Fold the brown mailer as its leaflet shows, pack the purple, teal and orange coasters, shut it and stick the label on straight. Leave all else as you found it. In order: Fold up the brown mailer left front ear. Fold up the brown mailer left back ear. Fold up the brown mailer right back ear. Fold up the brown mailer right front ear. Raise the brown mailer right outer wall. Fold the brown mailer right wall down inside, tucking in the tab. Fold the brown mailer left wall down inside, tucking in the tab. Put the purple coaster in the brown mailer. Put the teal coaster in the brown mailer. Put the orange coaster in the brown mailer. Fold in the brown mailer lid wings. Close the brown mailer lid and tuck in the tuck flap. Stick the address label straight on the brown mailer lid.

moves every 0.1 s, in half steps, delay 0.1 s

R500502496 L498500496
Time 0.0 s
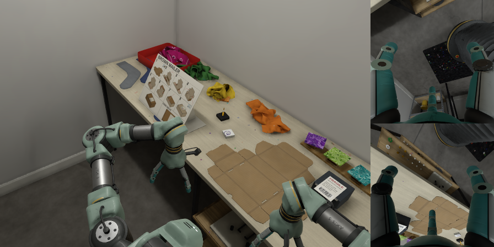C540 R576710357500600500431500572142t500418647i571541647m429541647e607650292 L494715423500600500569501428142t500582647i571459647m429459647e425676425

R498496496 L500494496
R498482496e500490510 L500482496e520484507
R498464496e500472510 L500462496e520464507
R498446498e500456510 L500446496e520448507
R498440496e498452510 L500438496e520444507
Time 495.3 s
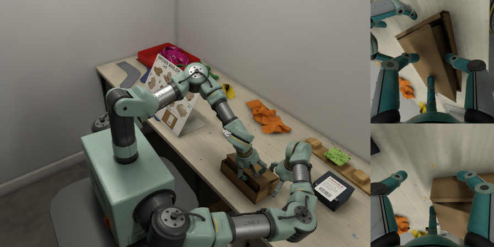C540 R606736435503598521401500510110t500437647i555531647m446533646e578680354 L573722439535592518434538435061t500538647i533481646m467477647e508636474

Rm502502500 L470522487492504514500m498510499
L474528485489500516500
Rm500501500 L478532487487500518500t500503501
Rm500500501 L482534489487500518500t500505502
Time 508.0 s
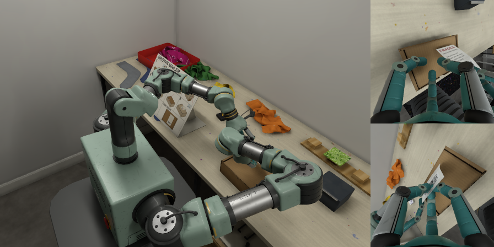C540 R573707441556574538439567458000t500489645i506501646m496500646e575645361 L570714465547582467566443452026t500521647i518490646m482490647e475661510

hold
hold
R498502496
hold
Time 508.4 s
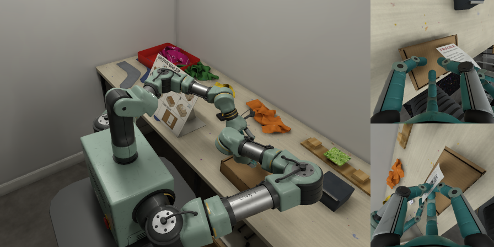C540 R573707441555574538439567458000t500489645i506501646m496500646e575645360 L570714465547582467566443452026t500521647i518490646m482490647e475661510

hold
hold
R498518502500496500500
R500534504500492500500
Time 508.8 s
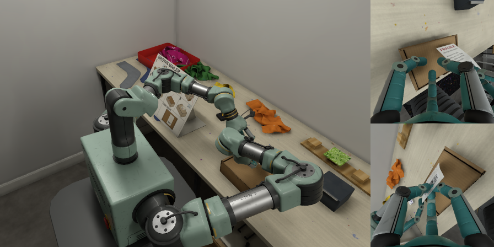C540 R573707441555574538439567458000t500489645i506501646m496500646e575645360 L570714465547582467566443452026t500521647i518490646m482490647e475661510

R498548502
R494546496
R486544492e502530510
R482542489e500518512
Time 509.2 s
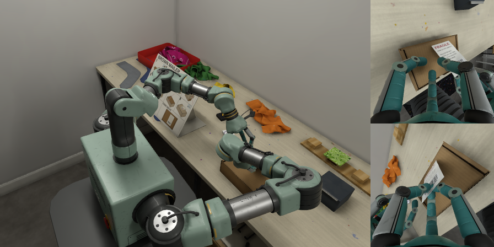C540 R573714441554574540440567456000t500489645i506501646m496500646e576650360 L570714465547582467566443452026t500521647i518490646m482490647e475661510

R480540489e500518512
R482540487e498524514
R484544489e500520512
R488542490e495506516
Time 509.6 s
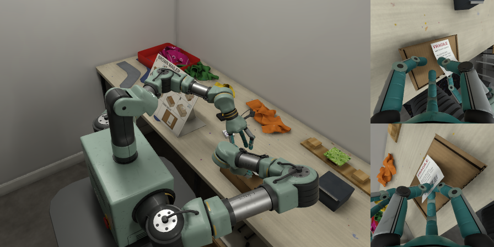C540 R570722439554574540440567456000t500489645i506501646m496500646e576652363 L570714465547582467566443452026t500521647i518490646m482490647e475661510

R492528492
hold
hold
hold
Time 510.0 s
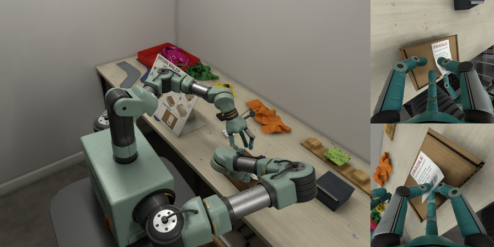C540 R569726439554574540440567456000t500489645i506501646m495500646e575651365 L570714465547582467566443452026t500521647i518490646m482490647e475661510

hold
hold
R494500498498500498500 L521512469
L546524442
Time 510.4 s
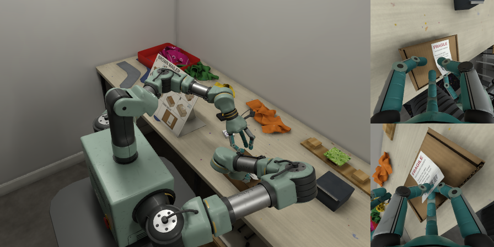C540 R569726439554574540440567456000t500489645i506501646m495500646e575651365 L570714465547582467566443452026t500521647i518490646m482490647e475661510

R492500496496498498500 L567536418
L567538420
R494500494 L552542432
R494500496498500498500 L534542449
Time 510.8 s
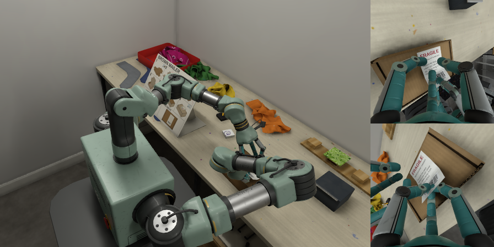C540 R569726439554574539441567455000t500489645i506501646m495500646e574650367 L582720452546582467566443452026t500521647i518490646m482490647e487664503

L515532470
R494500498
hold
hold
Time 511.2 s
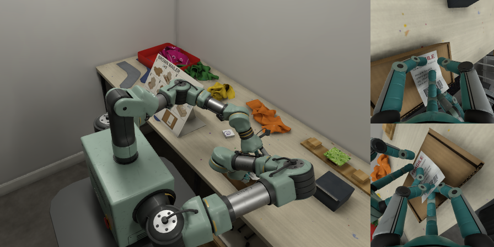C540 R568726438555574538442567454000t500489645i506501646m495500646e574650367 L585724448547582467566443452026t500521647i518490646m482490647e493667499

hold
L496506496
L494512494
L494516494
L494514494
L496512496
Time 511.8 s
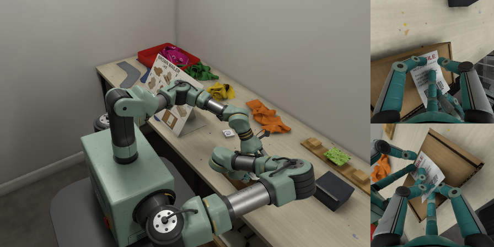C540 R568726438555574538442567454000t500489645i506501646m495500646e574650367 L585726447547582467566443452026t500521647i518490646m482490647e493668499

L496510498
hold
L496508498i500499501m499498501
hold
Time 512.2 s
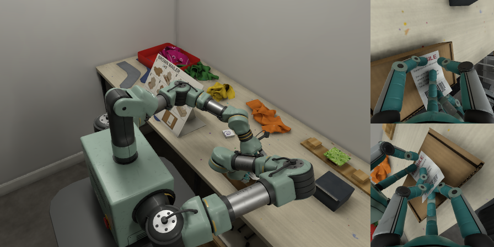C540 R568726438555574538442567454000t500489645i506501646m496500646e574650367 L585727447547582467566442452025t500521647i518491646m482491646e493669499

Lm499497501
Li501497502m499496501
hold
Li502496502m499495501
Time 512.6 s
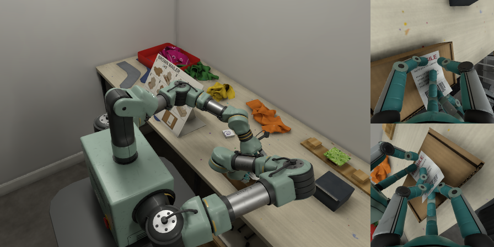C540 R568726438555574538442567454000t500489645i506501646m496500646e574650367 L585727447547582467566442452024t500521647i517491646m482492646e493669499

Rt500507497i487494493m513494492
Rt500502499i496498498m505498498 Li503496502
Rt500499500i501500500m499500500 Li503496502m500494502
Rt500498500i502501500m498501500 Li503495502
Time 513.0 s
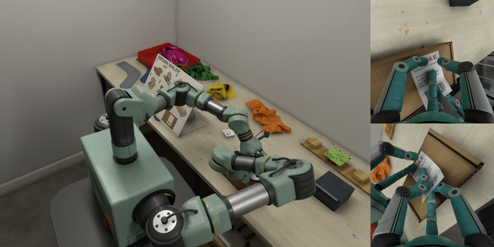C540 R568726438555574538442567454000t500488645i506501646m495500647e574650367 L585727447547582467566442452024t500521647i517491646m482491646e493669499

Rt500497499i502502499m497502499 Li504495502
Rt500496499i503502499m496502499 Lm499494501
Rt500487501i512508500m483511500 Li504495502
Rt500479502i520513500m472517499 Lm498494501
